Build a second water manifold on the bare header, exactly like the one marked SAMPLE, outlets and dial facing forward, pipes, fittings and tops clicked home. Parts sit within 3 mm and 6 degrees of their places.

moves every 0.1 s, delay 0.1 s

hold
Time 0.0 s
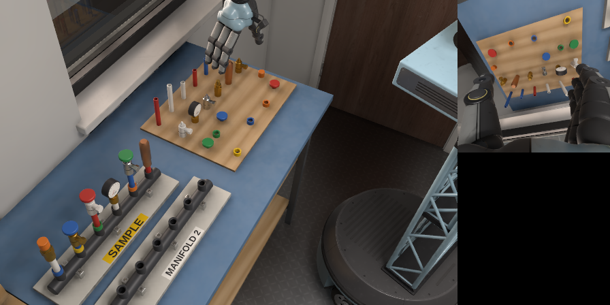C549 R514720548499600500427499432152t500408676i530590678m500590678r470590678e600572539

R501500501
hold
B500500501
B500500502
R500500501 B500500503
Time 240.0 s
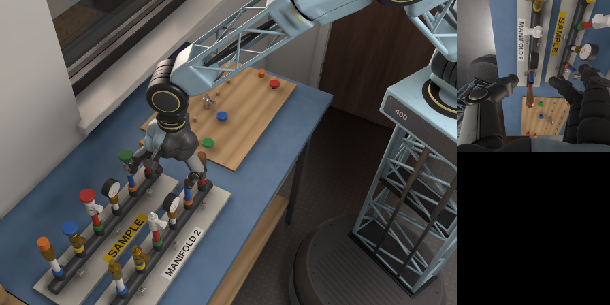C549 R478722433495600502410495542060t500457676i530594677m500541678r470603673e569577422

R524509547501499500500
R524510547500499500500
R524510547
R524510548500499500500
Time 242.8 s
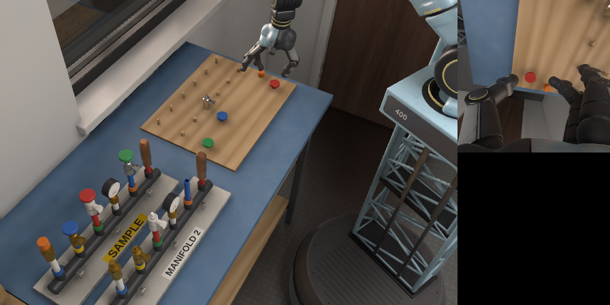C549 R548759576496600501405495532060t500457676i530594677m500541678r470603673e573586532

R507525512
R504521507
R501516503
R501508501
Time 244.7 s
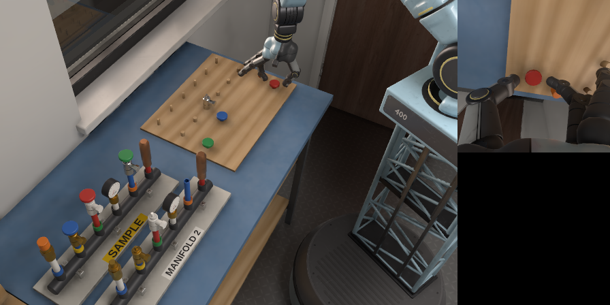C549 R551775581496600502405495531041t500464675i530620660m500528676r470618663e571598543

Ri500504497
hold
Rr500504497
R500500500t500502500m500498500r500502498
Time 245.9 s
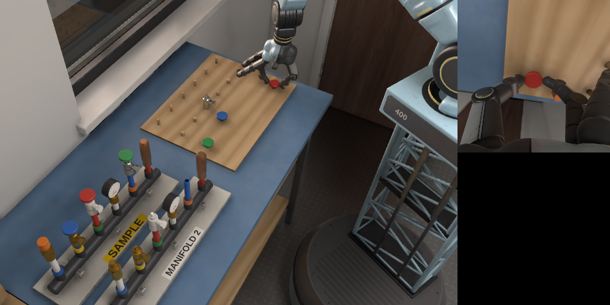C549 R551777581495600502405495531035t500470676i530625657m500528679r470625657e571599543

R500494499t500521492i500495505m500468486r500493506
R500490500t500531487i500491507m500456477
R501488500i500491507m500458478r500492506
R501490500i500492506m500457478r500492506
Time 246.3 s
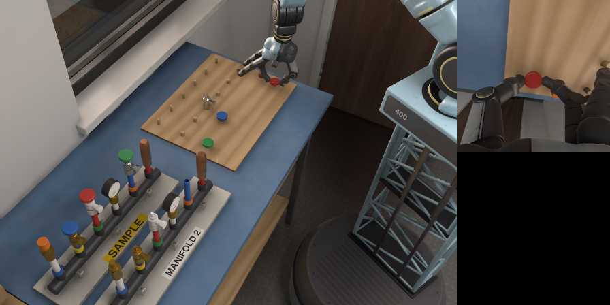C549 R551774581495600502405495531030t500472675i530617664m500525677r470618663e572596542

R500494500i500492505r500492506
Ri500492505r500492505
Ri500492505r500492505
Ri500492505r500492505
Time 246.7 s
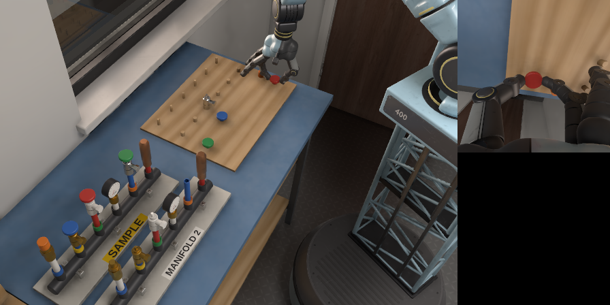C549 R550772581495600502405495531030t500472675i530607670m500525677r470608670e572595541

R501498500i500492505r500492505
R500490499i500492504r500493504
R498481496
R494472488
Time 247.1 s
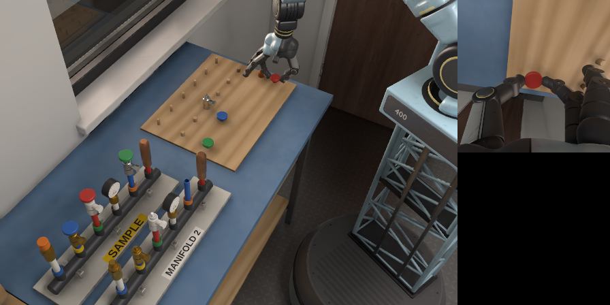C549 R550768580495600502405495531030t500472675i530598675m500525677r470600675e573592538

R490467481500501500500i500497501r500498501
R485467472e494473461
R481469463500501500500e491475456
R478474457499501500500e490478454
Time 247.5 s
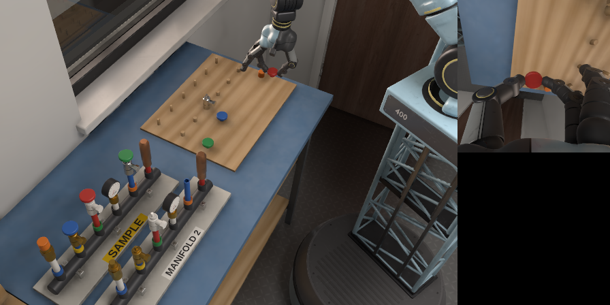C549 R544754568495600502406494533030t500472675i530595676m500525677r470598675e572580523

R477478455499502499500e490483455
R476482454e491486456
R476484453500501499500e491487456
R476486453500501500500e492489456
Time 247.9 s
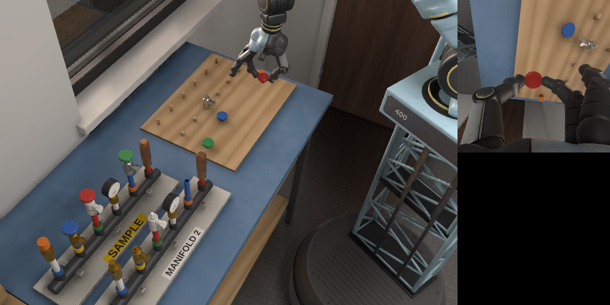C549 R534745548495600502406495535030t500472675i530595676m500525677r470598675e568573503

R475487452500501500500e493491457
R475487453500501500500e495492457
R475487453500501500500
R476487452500502500500
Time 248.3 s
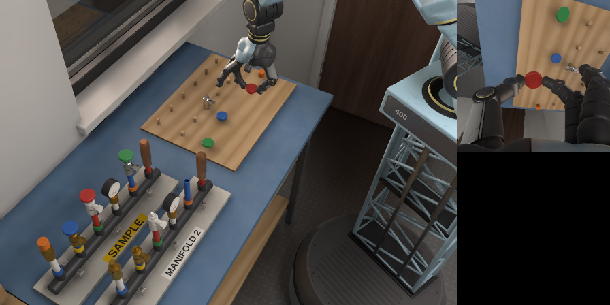C549 R524740527495600502407495537030t500472675i530595676m500525677r470598675e566569484

R476486452
R476487453500501500500
R475487453500501499500
R474487453500501500500
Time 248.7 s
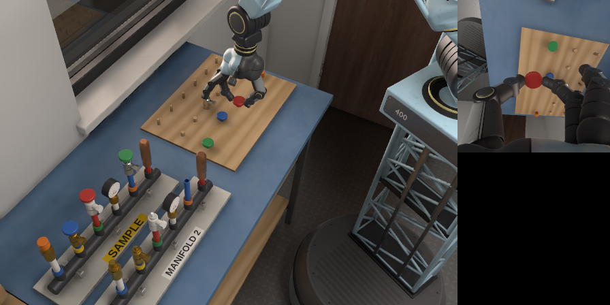C549 R513734506495600503408495539030t500472675i530595676m500525677r470598675e567567466

R475487452500501500500
R476486453500501500500
R476486453500502500500
R476487452
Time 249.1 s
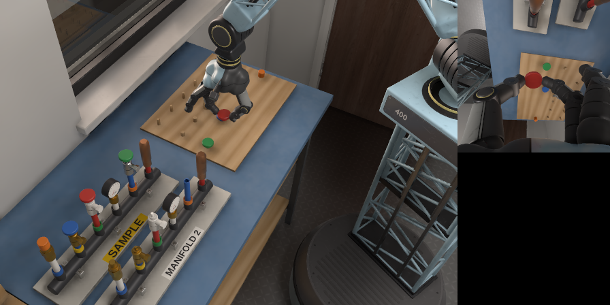C549 R503728485495600503409495541030t500472675i530595676m500525677r470598675e569567450

R475487453499501500500
R475487453500501500500
R475487453500501500500e503506468
R476487452500501500500
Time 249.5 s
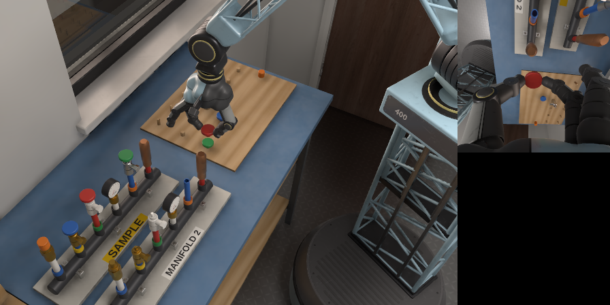C549 R492722464496600503410495543030t500472675i530595676m500525677r470598675e571569437

R476487452500501500500
R475487454500502500500
R475487453
R475488452
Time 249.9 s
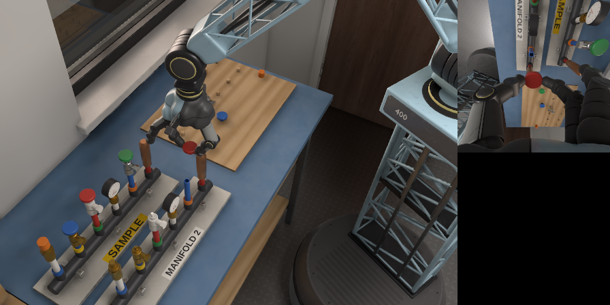C549 R482716443496600503411495545030t500472675i530595676m500525677r470598675e572572425

R475489452499501501500
R475493452499502501500
R476497453
R478504457500501500500
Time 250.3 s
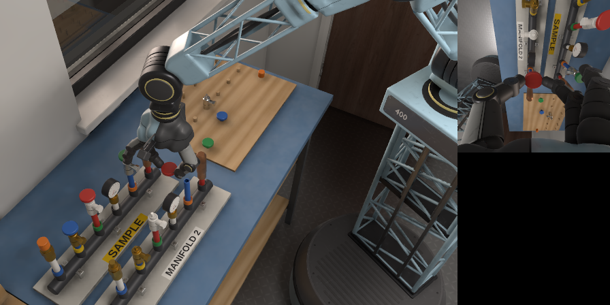C549 R471713422496600503412495546030t500472675i530595676m500525677r470598675e570579416

R481510463
R486517473
R490521483e491519487
R495520492e493515491
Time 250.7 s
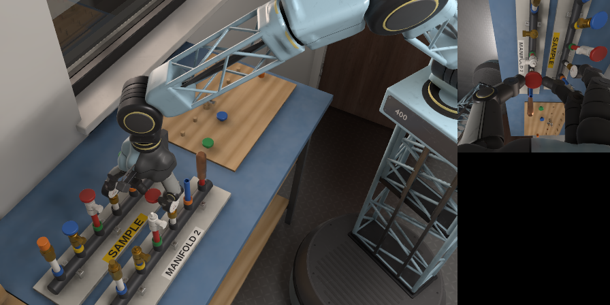C549 R465720409496600503412495547030t500472675i530595676m500525677r470598675e566588409

R498516496500501501500e495509496
R500509499e497503499
Re499500500
hold
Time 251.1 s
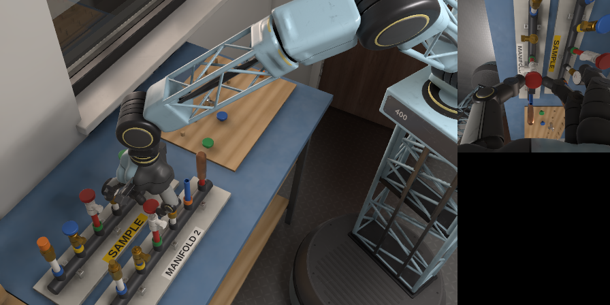C549 R464724408496600503412495548030t500472675i530595676m500525677r470598675e564591408

hold
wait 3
R499500501
hold
hold
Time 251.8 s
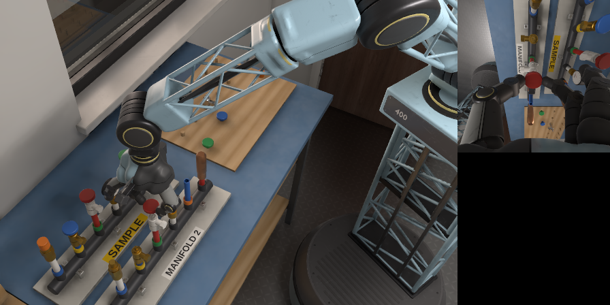C549 R464724408496600503412495548030t500472675i530595676m500525677r470598675e564591408

hold
R500502501499500500500
R500505501498500501500
R500507502
R500506501
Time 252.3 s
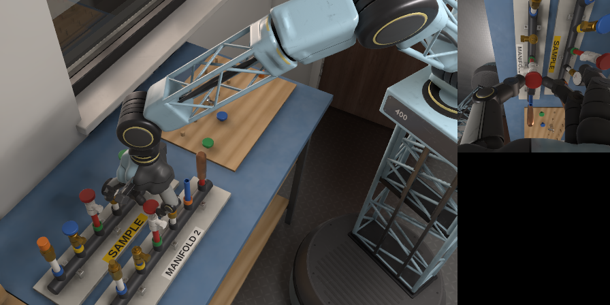C549 R464726409495600502412495548030t500472675i530595676m500525677r470598675e563591409

R500507499
R500507499
R500507500
R500506500
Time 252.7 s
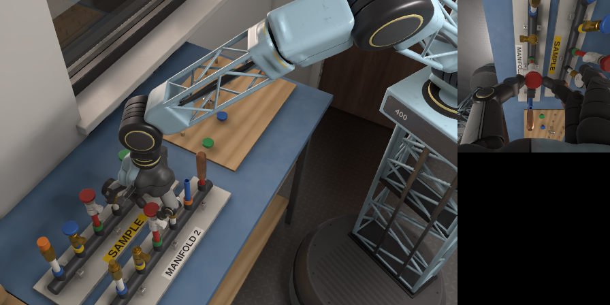C549 R464729409495600502412495548030t500472675i530595676m500525677r470598675e562592409

R500507500
R500507500
R501510500
R500513500
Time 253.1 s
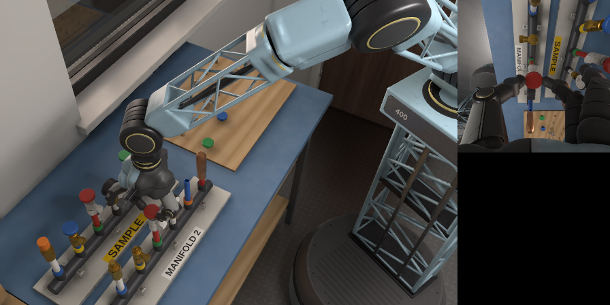C549 R464730409495600501412495548030t500472675i530595676m500526677r470598675e561593409

hold
R500512500
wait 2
R500505501
R500499501
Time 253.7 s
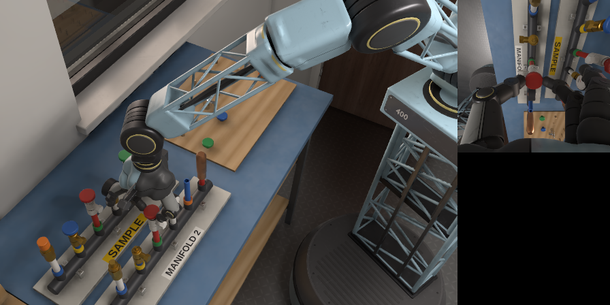C549 R464731409494600501412495548030t500473674i530595676m500526677r470598675e561593409

R500497500
R500496500
hold
hold
R500498500t500515495m500477491
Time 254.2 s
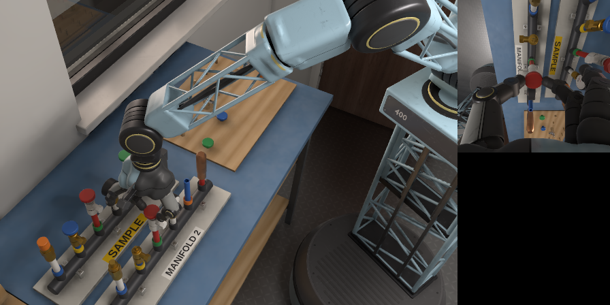C549 R464730409495600502412495548032t500471675i530595676m500526678r470598675e562593409

R500500500t500501500m500499500
Rt500499500m500501500
hold
Rt500500499
R501499501t500500499m500500499
R501491501t500496500i500502499m500504500r500502499
R501481502t500492500i500515492m500508500r500514492
R504473509t500492501i500517491r500516490
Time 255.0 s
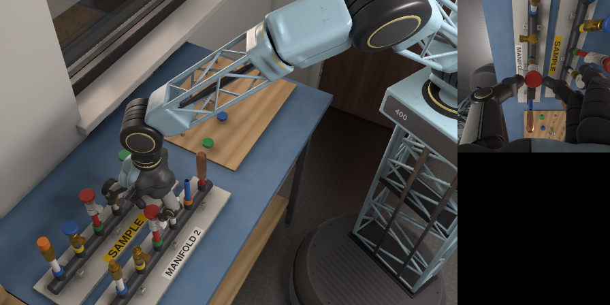C549 R464728409495600502412495548038t500468675i530596676m500530678r470599675e563590409

R508472519500501499500t500495501i500516490r500515490
R514478533500502499500i500515489m500501500r500513491e512479513
R518487544500503500500i500513490r500511491
R521497548500503500500i500509493r500509493
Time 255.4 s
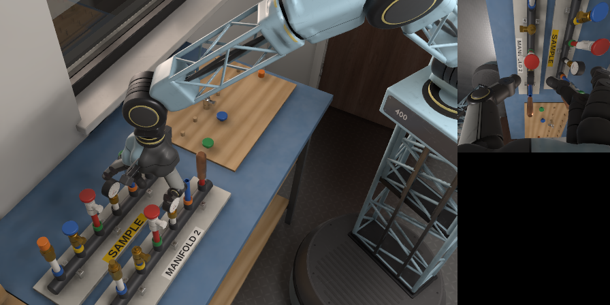C549 R468717420495600502413495550050t500462676i530616663m500536678r470618663e568581416

R521504549500503499500t500501500i500505496
R520509549501504499500i500503498
R520511549501504499500
R520512548500503500500
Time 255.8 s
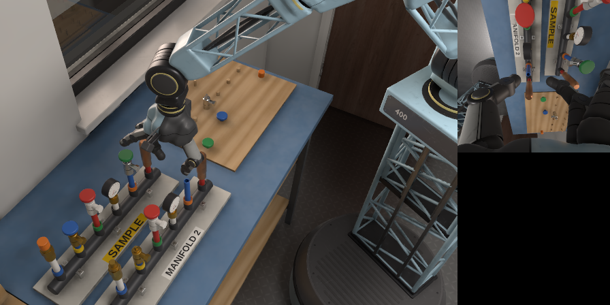C549 R477719441495600502416495554050t500462676i530625657m500535678r470625657e569576425

R520513549500503500500
R520513548500503499500
R520513547501504499500
R521513548501504500500
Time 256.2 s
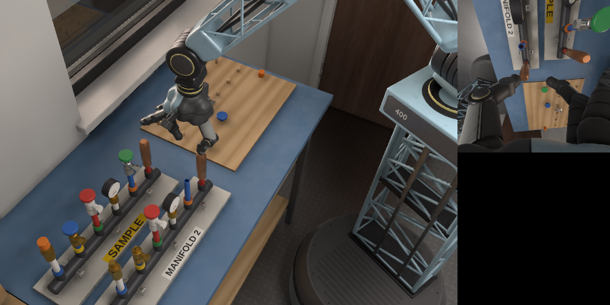C549 R485725462496600502419495558050t500462676i530625657m500535678r470625657e566574435

R521513549500503500500e493499523
R520513549500503500500e492500525
R520514548501504500500
R520513548500503500500
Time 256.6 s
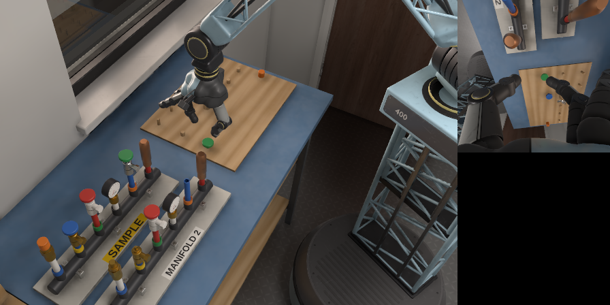C549 R494731484496600503422495562050t500462676i530625657m500535678r470625657e563573447

R521513548500503500500
R520513549500504500500
R520513548500504500500
R520512547501503500500
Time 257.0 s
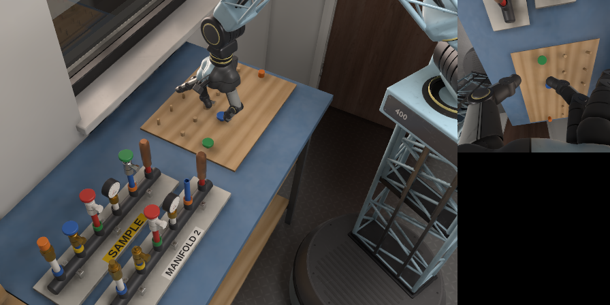C549 R503737505496600502425495566050t500462676i530625657m500535678r470625657e559575462

R521512548501503500500
R521513548500503500500
R520514548500503500500
R520513548500504500500
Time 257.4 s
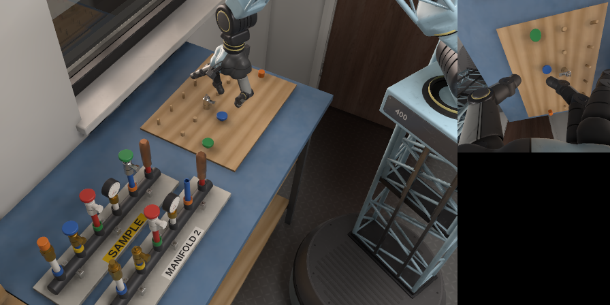C549 R511743526496600503428495569050t500462676i530625657m500535678r470625657e557577478

R520512548500504500500
R520513548501503500500e498512535
R520513548501503500500e498513534
R520513548500503500500e500512536
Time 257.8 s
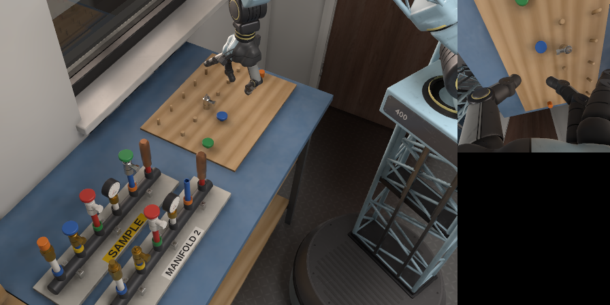C549 R520749548497600503432495573050t500462676i530625657m500535678r470625657e556582494

R521513548500503500500
R520513549501504500500
R520513548501504500500
R520513547500503501500
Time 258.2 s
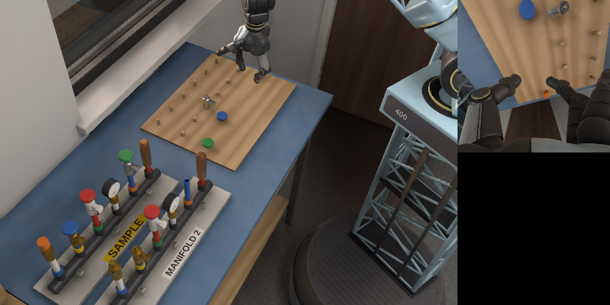C549 R528754569497600504435495576050t500462676i530625657m500535678r470625657e556589510

R520514546500503501500
R518515541501503500500
R514517534501503500500
R511518526
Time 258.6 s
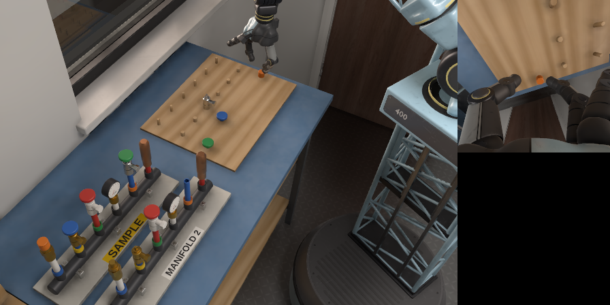C549 R536761588497600504439496579050t500462676i530625657m500535678r470625657e558597525

R509519520
R505518512
R502515506501501500500
R501509501
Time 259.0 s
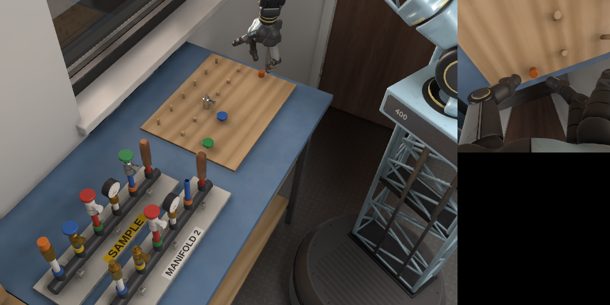C549 R539769596497600504440495580049t500462676i530625657m500535678r470625657e558603532

R500502500
hold
hold
hold
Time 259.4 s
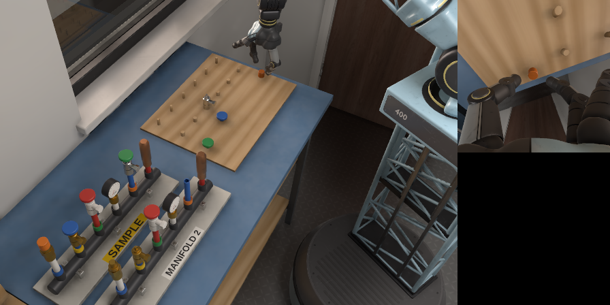C549 R539771596497600504440495580049t500462676i530625657m500535678r470625657e558604532

hold
hold
R501500499
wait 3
R500508500t500504500m500497500
